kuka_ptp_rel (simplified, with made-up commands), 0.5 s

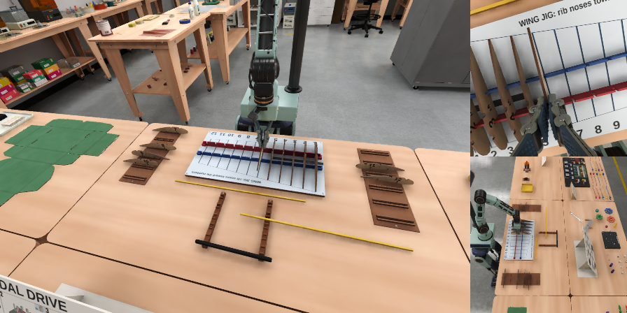R joints -30 6 -23 131 4 44 5, 360 47 72, 0 0 -100, -1 -100 0, 3. Torso joints 411. Base. Camera 1010 140 611, -70 -23 -68, -25 97 -7

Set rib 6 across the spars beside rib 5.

PTP_REL {A1 0.33, A2 0.94, A3 -0.03, A4 0.52, A5 0.64, A6 -1.34, A7 -0.85}
GRIP(0.0)
